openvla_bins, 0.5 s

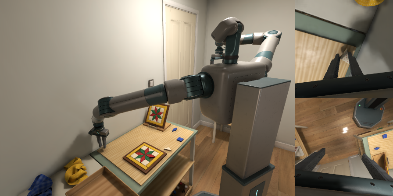R 642 -237 1306, 6 95 32, -92 18 -35, 128. L -361 388 1147, 1 90 43, -96 -11 25, 29. Base. Camera 763, -6 -95 -32

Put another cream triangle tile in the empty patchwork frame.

128 128 128 128 128 128 255 217 112 106 129 162 139 0 128 128 128
